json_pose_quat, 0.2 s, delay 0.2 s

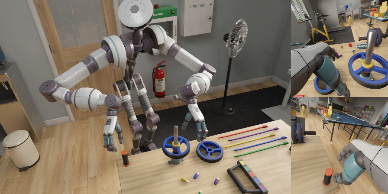R 595 -480 916, 32 6 -94, 48 -87 11, 51, tips 21 22 153, 30 94 154, 5 94 154. L 793 -89 925, 10 -36 -93, -99 0 -10, 116, tips 21 12 152, 30 -124 154, 6 -126 154. Base. Camera 1427 -756 1774, -72 43 -54, 55 83 -8
{"right": {"position": [0.595, -0.480, 0.916], "rotation": [0.015, 0.952, 0.256, 0.166], "gripper": 0.051, "thumb": [0.021, 0.022, 0.153], "index": [0.030, 0.094, 0.154], "middle": [0.005, 0.094, 0.154]}, "left": {"position": [0.793, -0.089, 0.925], "rotation": [0.092, 0.686, -0.703, 0.164], "gripper": 0.116, "thumb": [0.021, 0.012, 0.152], "index": [0.030, -0.124, 0.154], "middle": [0.006, -0.126, 0.154]}, "base": [0.000, 0.000, 0.000]}

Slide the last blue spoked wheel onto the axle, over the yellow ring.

{"right": {"position": [0.595, -0.479, 0.916]}, "left": {"position": [0.797, -0.026, 0.898], "rotation": [0.074, 0.651, -0.737, 0.164], "gripper": 0.085, "thumb": [0.022, -0.005, 0.153], "index": [0.030, -0.106, 0.155], "middle": [0.006, -0.107, 0.154]}}
